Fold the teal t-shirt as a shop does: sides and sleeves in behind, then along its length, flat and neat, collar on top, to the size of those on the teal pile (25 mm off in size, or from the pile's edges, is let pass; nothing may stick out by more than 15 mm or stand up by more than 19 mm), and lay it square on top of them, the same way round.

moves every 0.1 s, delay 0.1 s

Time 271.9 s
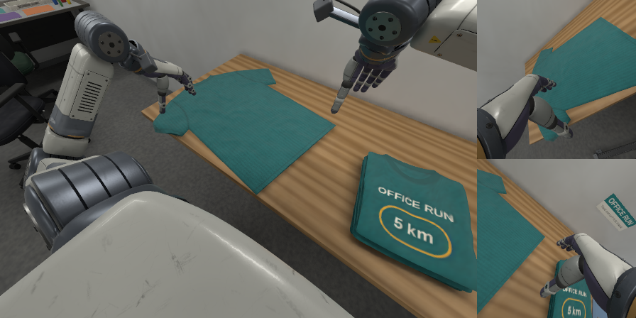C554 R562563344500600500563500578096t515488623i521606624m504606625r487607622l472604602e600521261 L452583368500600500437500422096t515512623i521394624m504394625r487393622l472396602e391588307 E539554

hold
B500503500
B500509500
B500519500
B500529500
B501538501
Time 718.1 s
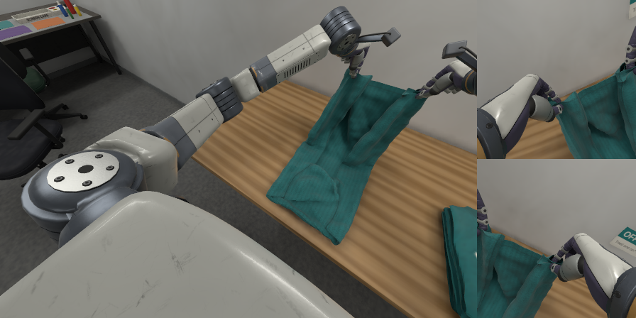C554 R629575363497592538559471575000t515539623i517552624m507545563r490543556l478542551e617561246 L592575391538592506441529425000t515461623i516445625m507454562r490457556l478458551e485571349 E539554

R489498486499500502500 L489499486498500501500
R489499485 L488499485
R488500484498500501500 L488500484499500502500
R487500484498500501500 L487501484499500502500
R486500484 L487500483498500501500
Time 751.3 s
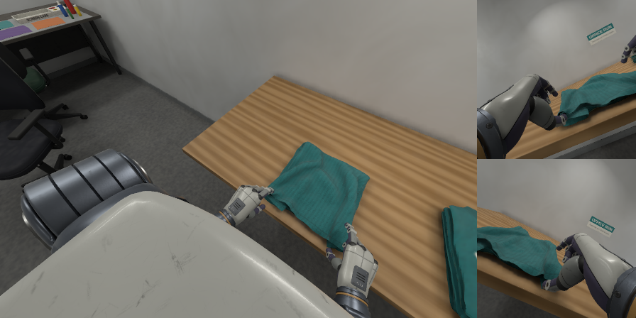C554 R570635280519573566546434559053t515500625i515593625m506544574r490540566l479539560e606602174 L520631308566562542460576449029t515484624i515423625m506457574r490460566l478461560e402605304 E539554

R506504509497500503500
R506504508497500502500
R506504507498500501500
R504505505
R502505503
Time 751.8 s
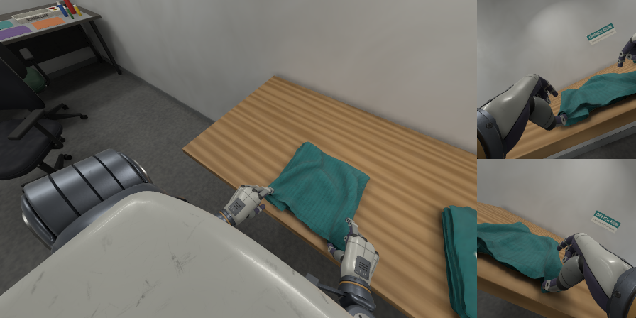C554 R572637284516576563548438562053t515500625i515593625m506544574r490540566l479539560e607602176 L520631308566562542460576449029t515484624i515423625m506457574r490460566l478461560e402605304 E539554

R501505501
R500504500
R500504500
R500504500
R500504500
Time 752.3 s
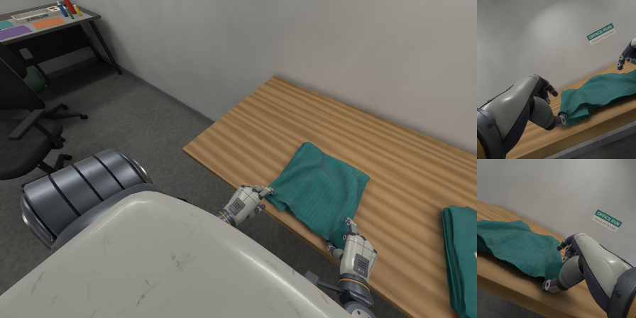C554 R573639285516576563548438562053t515500625i515593625m506544574r490540566l479539560e606602176 L520631308566562542460576449029t515484624i515423625m506457574r490460566l478461560e402605304 E539554

hold
hold
R498501501e502500504
R496500503
R495500504
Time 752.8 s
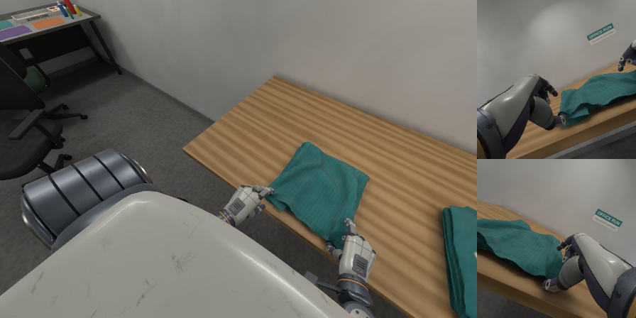C554 R573640285516576563548438562052t515502625i515593625m506544574r490540566l479539560e606603177 L520631308566562542460577449029t515484624i515423625m506457574r490460566l478461560e402605304 E539554

R494501504t500498499
R494501503
R494500503
R494500503t500497500
R494500503
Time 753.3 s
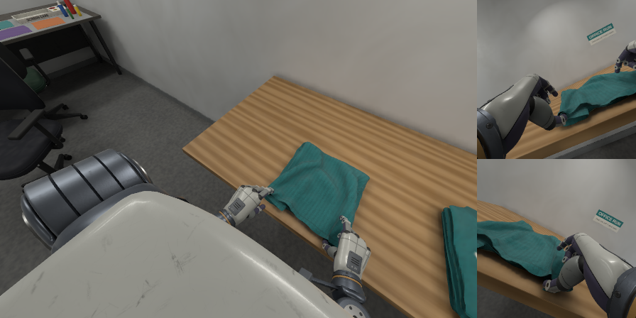C554 R570640286516576563548438562052t515501624i515593625m506544574r490540566l479539560e605605179 L520631308566562542460576449029t515484624i515423625m506457574r490460566l478461560e402605304 E539554

R494501504
R495501504
R495501504
R495501504
R494501504
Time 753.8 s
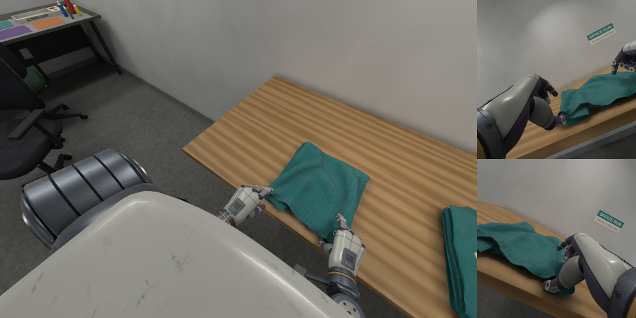C554 R567640288516576563548438562053t515501624i515593625m506544574r490540566l479539560e603608181 L520631308566562542460576449029t515484624i515423625m506457574r490460566l478461560e402605304 E539554

R494501504
R494500504
R495500504
Rt501498500
R499501501
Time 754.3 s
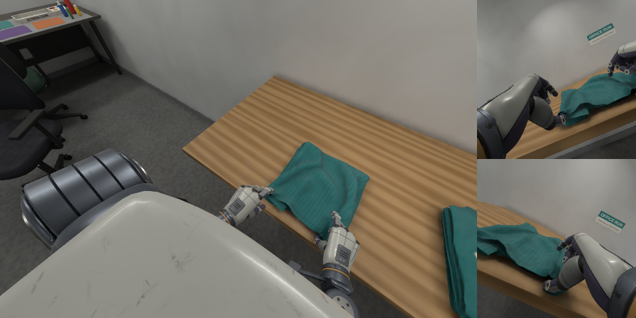C554 R564640290516576563548438562053t514500624i515593625m506544574r490540566l479539560e601610183 L520631308566562542460576449029t515484624i515423625m506457574r490460566l478461560e402605304 E539554

hold
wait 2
R500497499
R499493498t501504500i500493500
R499491496t500511500i500487500
R499491494502500499500i500487500
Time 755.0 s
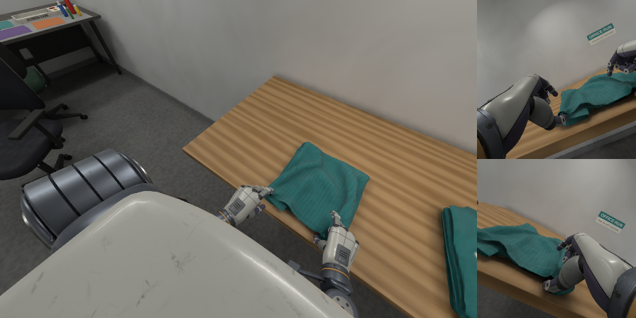C554 R564638289516576563548439562049t515502625i515589625m506544574r490540566l479539560e601610183 L520631308566562542460576449029t515484624i515423625m506457574r490460566l478461560e402605304 E539554

R499491492502500498500t500511500i500495500
R498492491502500498500t500499500i500499500
R499493490503500498500t500508499i500489499m500500499r500500499l500500499e503495494
R500495488504500497500t500502500i500497500m501500500r500499500l500501500
R501496487504500497500t500504500
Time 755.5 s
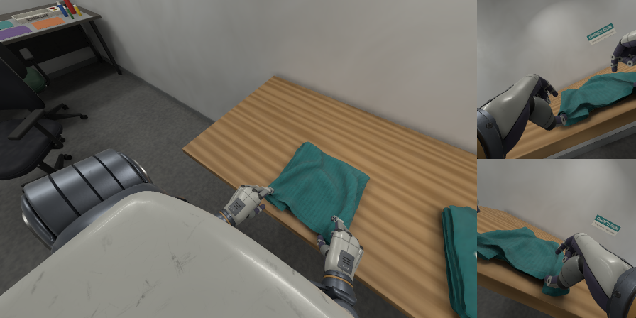C554 R564634285518573566547435560030t515514624i515575625m506544574r490540566l479539559e602608179 L520631308566562542460576449029t515484624i515423625m506457574r490460566l478461560e402605304 E539554

R500497487504500497500t500501500m500500501
R501496487504500497500
R501496487504500497500r500501500l500499500
R501496487504500497500
R501497486504500497500
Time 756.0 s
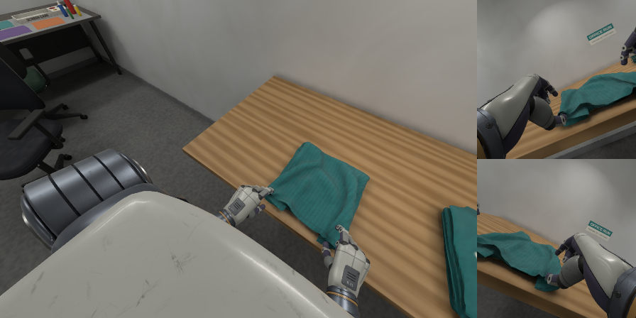C554 R564632279522567571543428555029t515516624i515577625m506544574r490540566l479539560e603605173 L520631308566562542460576449029t515484624i515423625m506457574r490460566l478461560e402605304 E539554

R501497486504500497500
R501497487504500497500
hold
R500499497
R500500500
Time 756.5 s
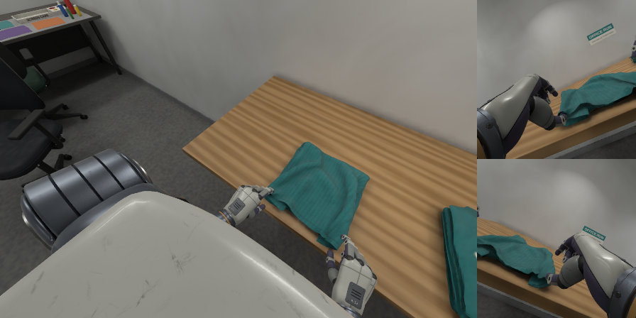C554 R565631273525562574540424551029t515516624i515577625m506544574r490540566l479539560e603603169 L520631308566562542460576449029t515484624i515423625m506457574r490460566l478461560e402605304 E539554

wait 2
R502504501498500501500t500491500i500509500 L501503502498500502500t500511500i500489500
R503507502496500503500 L502507505495500504500
R504509503495500504500 L503509507493500505500
R504509504495500504500 L502509507493500505500
R505509503495500503500 L502509506494500505500
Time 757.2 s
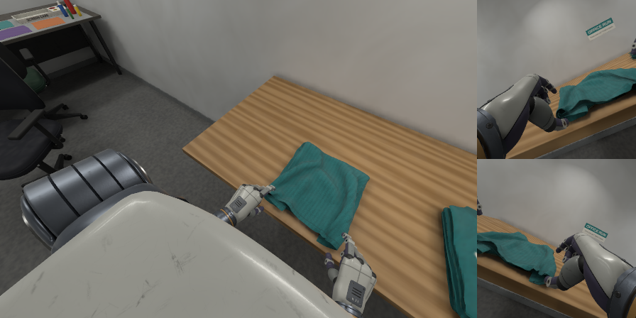C554 R566633274522567571543428555042t515508624i515586625m506544574r490540566l479539560e603602170 L521634309563568538457571444045t515494624i515413625m506457574r490460566l478461560e402604306 E539554

R504509503495500504500t500495500i500504500 L503509506494500505500t500504500i500496500
R504509504495500504500t500492500i500508500 L503509505494500505500t500508500i500491500
R504509505494500505500 L503508505494500505500e505500508
R504508505494500505500 L503507505494500505500
R503507504493500505500t500498500 L504507505494500505500
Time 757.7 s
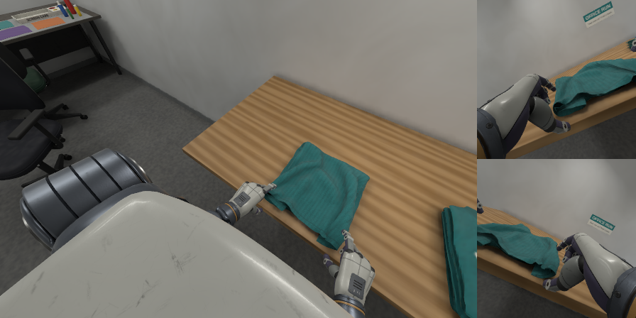C554 R567638276517575564547437561053t515501624i515593625m506544574r490540566l479539560e605602171 L522638312557577530451561437057t515502624i515404625m506457574r490460566l478461560e404604309 E539554

R503507504493500505500 L504508504494500505500
R503508504493500505500t500499500i500501500e506497507 L503509504494500505500t500501500i500499500
R503510504495500504500t500499500 L502510504495500504500
R502511503496500503500t500501500i500498500 L502511503496500503500t500498500i500502500
R501510501497500503500t500506501i500493501m500500499r500500499l500500499 L501510501497500503500t500493501i500507501m500500499r500500499l501500499
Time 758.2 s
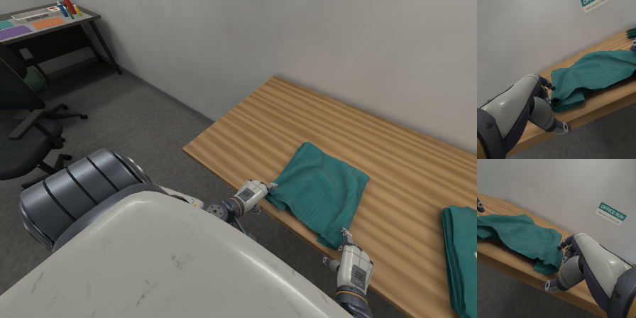C554 R569643278511582556552447567055t515499624i515595625m506544574r490540566l479539560e606601174 L523643314550583522447550432059t515504624i515403625m506457574r490460566l478461560e407605311 E539554

R501508500497500502500t500501500i500499500m500500499r500499500l501500500 L501507500497500502500t500498500i500501500m500500501r500500501l501500500
R501506500497500502500t500507501i500494501r500500499l500500499 L500506501497500502500i501500500r500500501
R500506501497500502500t500499500i500502500m500500501r500500501l500500501 L500506501497500502500i500498500m500500501
R500506501497500502500m500500501 L500506501498500502500
R500506500497500502500 L500506500498500502500
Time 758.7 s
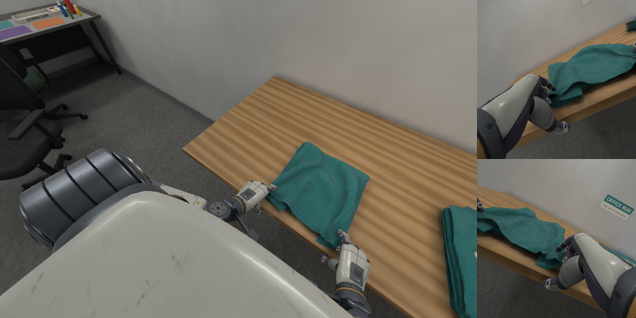C554 R569647278508585552554453570049t515503625i515590626m506544574r490540566l478539560e607601175 L524647314547586518445545430055t515501624i515405626m506457575r490460567l479461559e408605311 E539554

R501506500498500502500 L500506500498500502500
R501506500498500502500r500500499 L501506500497500502500
R501506501497500502500 L501506501497500502500
R500506501497500502500 L501506501498500502500
R500504500i500499499
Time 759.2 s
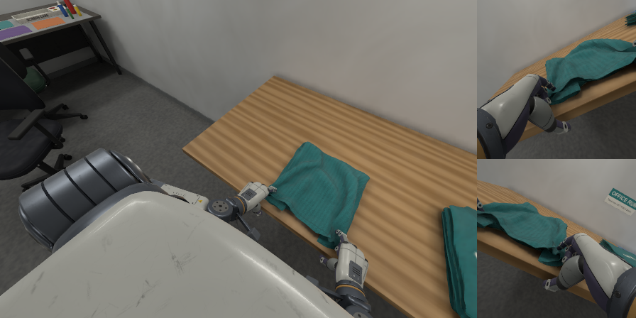C554 R569650278505588548556458572052t515502625i515593626m506544575r490540566l478539560e607601175 L524650314544588514443540428055t515501624i515405626m506457575r490460567l479461560e409606312 E539554

Rt500502499i500497499 Lt500497500i500503500
R499501499501500500500t500507500i500491501m500500499l501500499 L499502499500500500500t500492501i500506501m500500499r500500499
R498501498502500499500t500502500i500494501m500500499 L498502497501500499500t500495500i500504500m499500500
R497501497502500498500t500504500i500492500 L497502496502500498500i500505500
R497501496503500497500t500511500i501484500m500500498r500500498l500501498 L496502495503500498500t500498500
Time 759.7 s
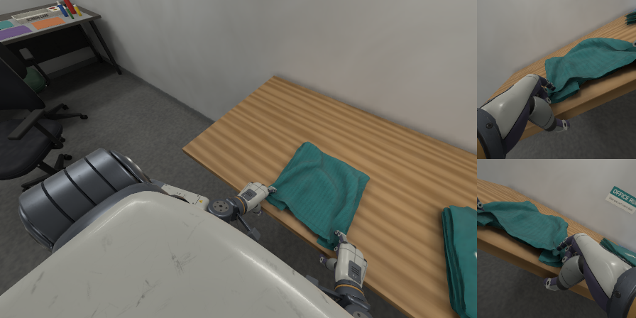C554 R569650278505587549556457571046t515506625i515590626m506544574r490540566l479539559e607601175 L524650314545588515444541428050t515496625i515405625m506457574r490460566l479461559e408606311 E539554

R497501496503500497500t500503500i500495500m500500501r500500501l500501500 L496502496503500497500t500498500i500506500
R497501496503500497500t500509500i500490500m500500499r500500499l500500499 L497501496503500497500t500496500i500506500m501500500
R497502496504500497500t500510499i500488499m500500498r500501498l500500498 L497501496504500497500i500506500
R497502497504500497500t501511499i501486499m500500497r500500497 L498501496504500497500t500496500i500507500
R497502497504500497500t501509499i501488499m500500497r500500497l500500498 L497501496504500497500t500496500i500507500
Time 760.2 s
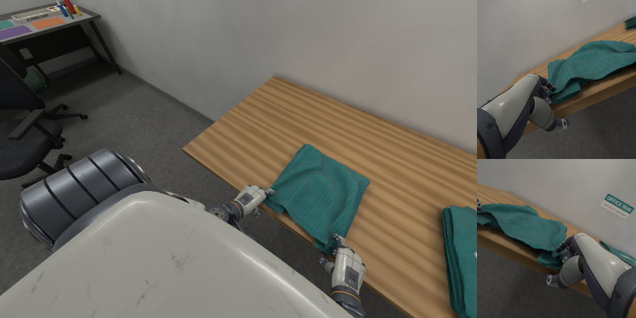C554 R567650276510583555553449568031t515516625i515581625m506544572r490541564l479539557e604603173 L522651312549584521446548431043t515492624i515410625m506457574r490460566l479461559e406606307 E539554

R498502497504500497500t500499500i500498500m500500503r500500503l500500503 L497501496504500497500t500496500i500507501e498500497
R498502497504500497500t499496500i499500500r500500502l500500502 L497502497504500497500t500496500i500507501
R497502497504500497500t499497500i499498500r500500502 L498502497505500496500
R497502497505500496500r500500501l501500501e497503500 L497501496505500496500t500497500i500504500
R497501496506500496500t500503500i500494500 L497501496505500496500i500509500
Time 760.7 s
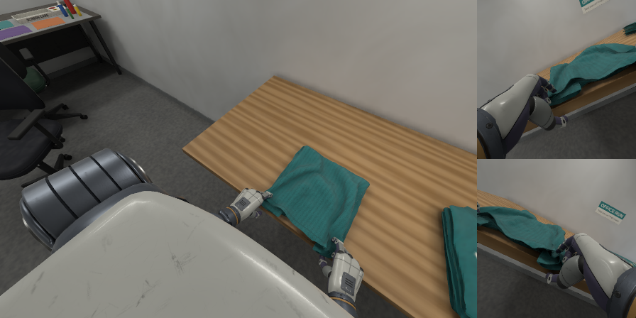C554 R567650275514579560550442565031t515516624i515580625m506544574r490540565l478539559e603604171 L521651311554580527449556435036t515487624i515415626m507457574r490460566l479461559e405607306 E539554

R498501496506500495500t500501500i500498500 L497501497505500496500t501496500i501506500m500500499
R498502497506500495500t500508499i501492499m500500499 L498502497506500495500t501484498i501516498m500500497r500500497l500500498
R497502497506500496500t500503500i500495500m500499500 L497502496506500495500t500497500i500505500m499500500r500499500l500501500
R497501497506500495500t500509499i501490499m500500499r500500499l500500499 L497502496506500495500t500498500i500501500m500500501r500500501l500500501
R497501497506500495500t500501500i500496500m500500501r500500501l500500501 L497502496507500495500t500497499i501508499m500500501r500500501l500500501
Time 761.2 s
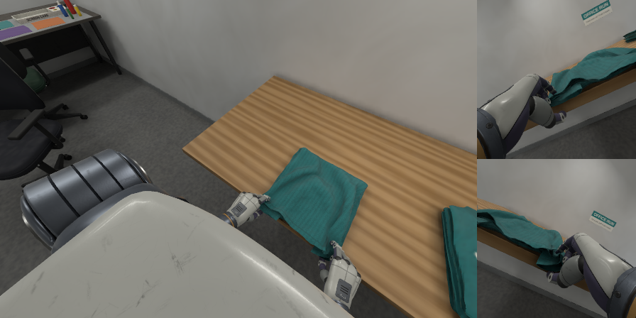C554 R565651273520570568545431557023t515522624i515576625m506543574r490540566l479539559e600606171 L520651309560572535454567441023t515477624i515422626m506457573r490460565l479461559e404608302 E539554

R498502497506500495500t500509498i501489498m500500499r500500499l500500499 L498502497507500495500t500499500i500506499m500500501r500500501
R498502497507500495500t502521494i503476494m500500497r500500497l500500498 L498502497507500494500i500505500
R498502497507500494500t503531489i505467488 L497502497507500494500t500500501i500504500
R497503497507500494500t503523492i504472490m500500497r500500497l501500497 L498502496508500494500
R498504498507500494500t501514496i501481494m500500497r500500497 L498502497508500494500t500498500i500506500
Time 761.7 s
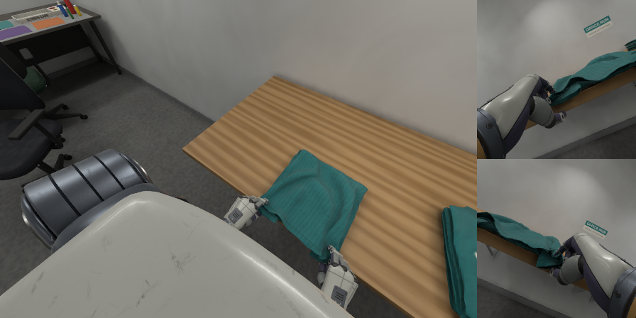C554 R565650272526559576537421548000t517539620i519562623m506543571r490540563l479539557e598609171 L519651308567560543461578451021t515477624i515425626m506457574r490460566l479461559e405610300 E539554

R499505499507500495500t500505499i499487496m500500497l501501498 L499502498508500494500
R500505498507500494500t500501501i500490498m500500497r500500497l500500498 L498502498508500494500t500498500i500506500
R500505498507500494500t500497502i500494499m500500497l500500498 L498502497508500493500i500504499
R499504497507500494500t500496502i500495500m500501498r500501498l500501498 L499502497508500494500t500489498i501513497m500500498r500500498l500500499
Rt500498501m500501498 L499501498505500496500t500497500i501507499m500499500r500500499l501500500
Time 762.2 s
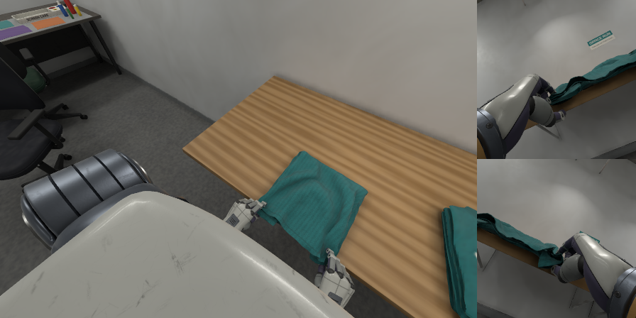C554 R564651271531547583530413538000t515539622i516564624m506543567r490540559l479540554e595611172 L518651307572548550470587461017t516474624i515428626m506457574r490460566l479461559e407612298 E539554

Rt500498501i500495500l500501499 L500501500t501491497i502514497m500500498r500500498l500500498
Rt500498501i500495499m500500501r499501500l500500501 Lt500499500i501504499m500500501r500500501l501500500
Ri500496499m500500503r499500501 Lt499505501i499501500m500500501l500500501
Rm500500504r500500502l500499502 Lt499508502
Rt500499500i500496499m500500504r500500503l500499502
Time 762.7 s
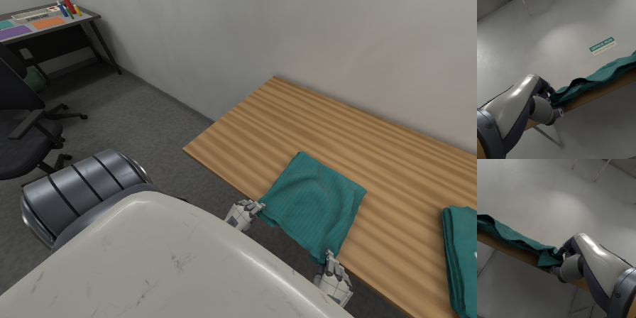C554 R563651271533542584527410535005t515535624i515565626m506544567r490541559l478541554e594612173 L518651306574542552473590465011t515470624i515431625m506457574r490460566l479461559e408613298 E539554

Rr500500503l501499503
Rt500499501i500497500m500500503r500500503 Li500503500
R501500501501500500500t500498501i500498500 L500498501501500500500t500508500i500495500
R501496501502500499500t500492501i500502500m500500502r500500502l500500502 L500495501502500499500i500493500
R501493501502500498500t500488500i500507499m500500502r500500502 L501493501502500498500t500506500i500494500
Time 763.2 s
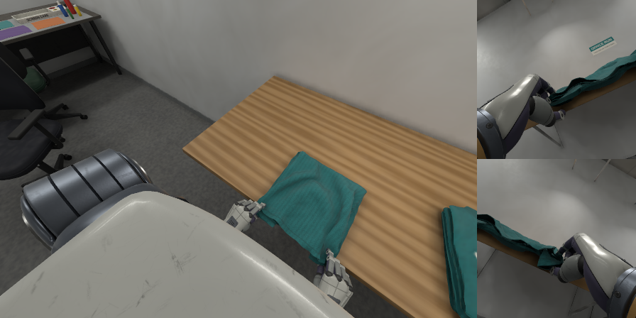C554 R563651271533542585527410534007t515533624i515566626m507544571r490541563l479539557e594612173 L518651306574542553473590466020t515477624i515428626m506457574r490460566l479461560e408613298 E539554

R501493501t500487500i500508500m500500502r500500502l500500502 L501493501502500498500i500498500
R501494501501500499500i500507500m500500502 L501494500i500501500
R501495501502500499500r500499501 L501495500501500499500
R501496501500501500500t500497500i500503500 L501496502498500501500t500504500i500497500
R502498502496501503500 L502497504493500506500
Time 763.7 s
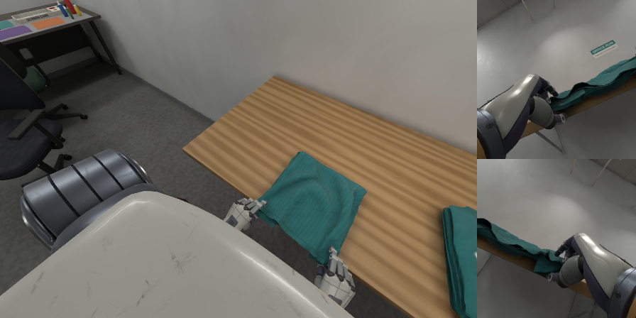C554 R564648271534539586524408532025t515519625i515575626m507544574r490540566l479539559e595612173 L518648307575539553475591468026t515481624i515425626m506457574r490460566l479461560e407612298 E539554

R502499503493500506500e507494499 L503497505489500509500
R502498503492500506500 L504497505487500510500
R502499502493500505500t500505499i500496499 L503499503489500508500t500495500i500505500
R501502501496500503500t501509499i501491499m500500499r500500498l500500499 L502502501493500505500t501490499i501509499m500500498r500500498l500500498
R500505501498500502500t500504500i500497500m499500500r500501500l500499500 L500505500497500503500t500496500i500504500m500499500r500500499l501500500
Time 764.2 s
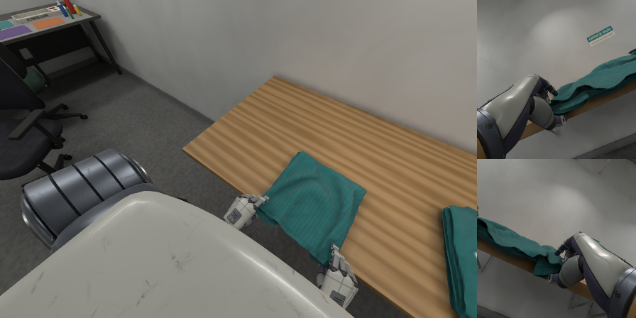C554 R565647272531550581532415541024t515520624i515574625m507544574r490540566l479539559e597609172 L519648308568557545463580453027t515482624i515424626m506457574r490460566l479461560e404609300 E539554

R500506501498500502500t500499500i500501500m500500501r500500501 L500505501498500502500t500502500i500498500m500500501r500500501
R500505500498500502500m500500501r500500501l500500501 L500506501498500502500r500500501l500500501
R500505500498500502500t500497500 L501505501498500502500
R500506500498500502500 L501505500498500502500
R501506500498500502500 L500505500498500501500
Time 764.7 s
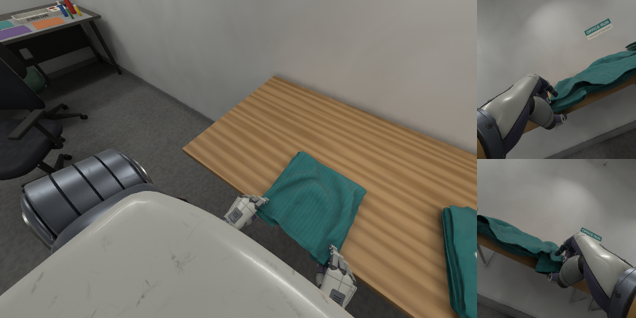C554 R564650272529554579535417544023t515520624i515573625m506544574r490540566l478539560e597610172 L519650308566562543461577450027t515482624i515424626m506457575r490460566l478461560e405609300 E539554

R501504500498500501500 L500505500498500501500
Li500501500
R500502500501500499500t500503500i500498500 L500502499501500499500t500496500i500503500
R499502499503500497500t501507499i501494499m500500498r500500498l501500498 L499502498505500497500t501489499i501510499m500500498r500500498l501500498
R499503499505500496500t501512498i501489498m500500497r500500497 L498503498507500495500t500496500i500505500m500500499r500500499l501500500
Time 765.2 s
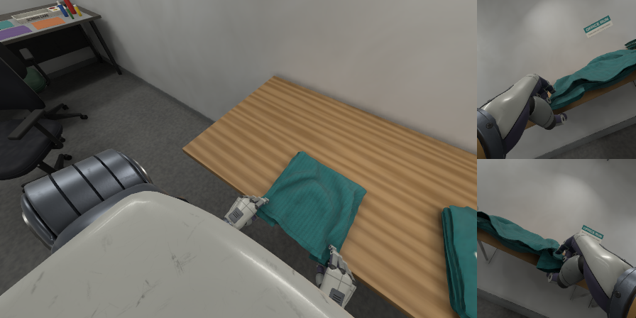C554 R565652272529555579535418544023t515521624i515574625m506544574r490540566l478539560e597610172 L519652308566562542461577450026t515480624i515423626m506457575r490460566l478461560e405610300 E539554

R499503499505500496500m500500497r500500497l501500497 L498504497508500494500t501489498i501513498m500500498r500500498l500500498
R498503498506500496500t500504499i500493499m500500497r500500497 L498504497508500494500t500505501i500502500m500500501r500500501l500500501
R498503497506500495500t499499501i500495500m500500497r500500497l501500497 L497504497508500494500
R498504498505500495500t499497501i500497500m500500497r500500497 L497504497508500494500t499507501
R498504498505500496500t499496501m500500497r500501498l500501498 L498504497508500493500i500503499
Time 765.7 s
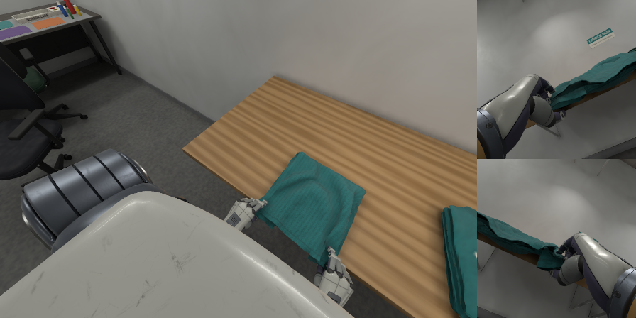C554 R564652272533544584528411536013t515530623i515571625m506544569r490540561l479539555e594613174 L519652307572548550469587461023t515478625i515424626m506457574r490460566l479461559e407613298 E539554

R498503498505500496500t500498501m500500499 L498503496508500493500i500505499
R498503497506500496500t500498501i500496500m500500501r499501501l500501501 L498503496508500494500
R498503498505499496500i500497500m500500502r499500502l500500502 L498503497506501496500i500505500
Rt500499500m500500503r500500503 L499502499503501497500i500505500
Rl500499502 L499501500501500499500i500506499
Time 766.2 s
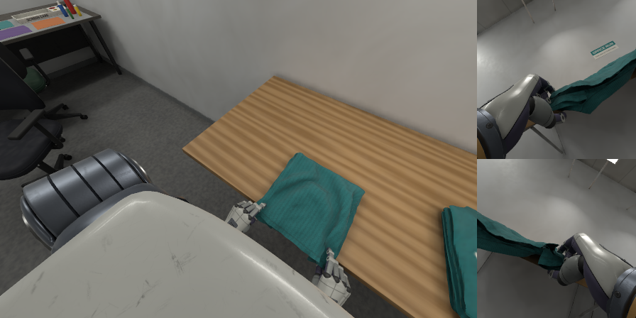C554 R564653271535534587522406528017t515526624i515573626m506544569r490541561l479540556e592615175 L518653306576535555478593472024t515479624i515424626m506457574r490460566l479461560e410615297 E539554

Rm500500502r500500502
Rm500500502 Li500506499
Rl500500501 L500501500
Rr500500501
Rm500500501 Li501506499
Rt500494501i501500500m500500502r500500502l500500502
Rt500494500
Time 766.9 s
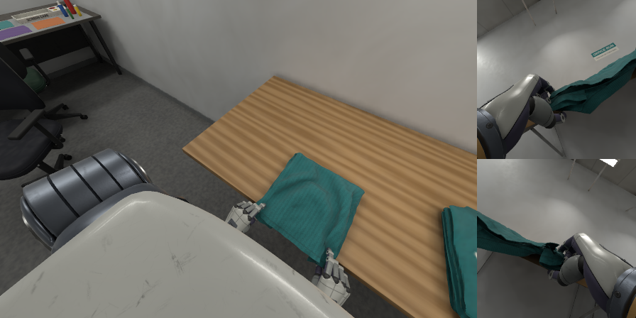C554 R564653271535534587521406528019t515525624i515574626m507543573r490540565l478539558e592615175 L518653306576534555478594472023t515479624i515426625m506457574r490460566l479461560e410615296 E539554

Rl501500501 Li501506500
Ri500498500
Ri500497499
Li500507499
hold
Ri500496499
Ri500496500
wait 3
Ri500496499
hold
hold
Ri501496500 Li501506498
hold
Ri501495500
Li501506499
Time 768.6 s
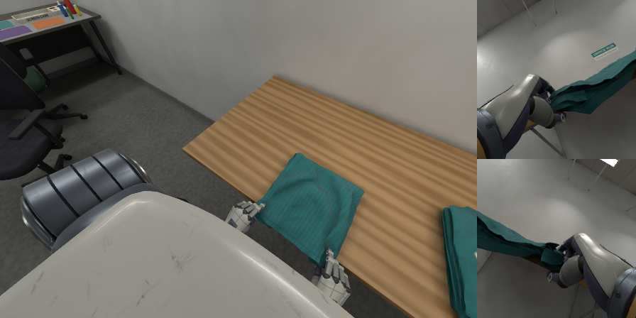C554 R564653271535534587521406528023t515520624i515573626m507544574r490541566l479539559e592615175 L518653306576534555478594472023t515479624i515427625m506457574r490460566l479461560e410615296 E539554

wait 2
R500499500499500501500i500496499 L500500500499500501500t500499500i500502500
R500497501497500502500t500505500i500493499 L500498501498500502500t500494499i500505500m500500499r500500499l500500499
R500496501496500503500t500504501i500495500 L500497501496500503500t500495500i500498501m500500501r500500501l501500500
R500496501496500503500t500504500i500495500 L500496501496500503500t500494499i500505500m500500499r500500499
R500496500496500503500t500504500i500495500 L500496501496500503500t501487497i501514497m500500497r500499498l500499498
R501496500496500503500t501505499i501494499 L501495500496500503500t502480494i503523494r500500497l500500497
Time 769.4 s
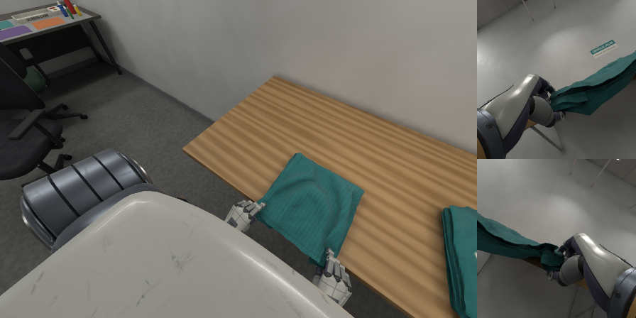C554 R563651271533540586525409532017t515524624i515570626m507544574r490541566l479539559e594613173 L518652306575539554475591468016t515473624i515428625m506457574r490460565l479461559e408614297 E539554

R501496500496500503500t501513497i502486496m500500498r500500498l500500498 L500496500496500503500t502481494i503521493m500500497r500500497
R500496500496500503500t502521494i503478493m500500497r500500497 L500497499496500503500t501487496i502517495m500500497r500500497l501500498
R499496500t502519494i503479493m500500497l501500497 L499498499i502516495m500500497r500500497l501499498
R499498499500500500500m500500497r500500497 L499498499m500500497r500500497l501499498
R499499499502500498500t501511496i503484494m500500497r500500497l501500498 L499499499502500499500t501489496i502517494m500500497r500500497l500500498
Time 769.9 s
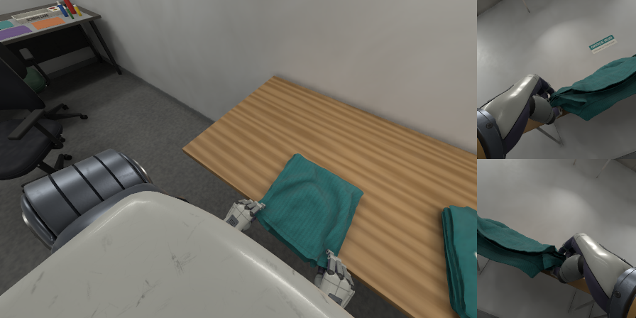C554 R564649271532546583529412537000t517539621i516560623m507544571r490540563l479539557e595611172 L518650306573545551472588463000t516460621i516438624m506457568r490460561l479460555e406612298 E539554

R499500499504500497500t501512496i503484494m500500497l500500498 L499499499504500497500t501488496i502517494m500500497l500500498
R499500499505500496500i502483494m500500497r500500497l500500498 L499500498505501496500m500500497r500499497l500500498
R499499499505500496500t500512496i502483494m500500497l500500498 L499500498505501496500t501487496i503518494m500499498l500499498
R499498499504500497500t500513495i502482493m500500497r500501497l500501498 L499499499504500498500m500499498
Rm500500497l500501498 Li503519493r499499499
